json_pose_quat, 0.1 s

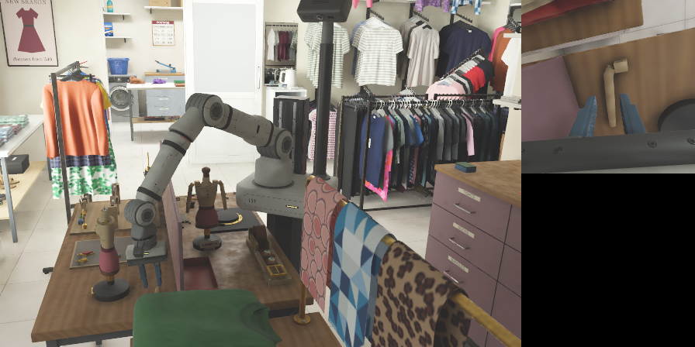R 652 -165 79, -5 9 -99, 48 -87 -10, 29. Base. Camera 1667 555 786, -90 -34 -29, -36 93 2
{"arm": {"position": [0.652, -0.165, 0.079], "rotation": [0.051, -0.967, -0.250, 0.011], "gripper": 0.029}, "base": [0.000, 0.000, 0.000]}

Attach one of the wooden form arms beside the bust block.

{"arm": {"position": [0.648, -0.167, 0.069], "rotation": [0.051, -0.967, -0.251, 0.011]}, "base": [0.000, 0.000, -0.001]}
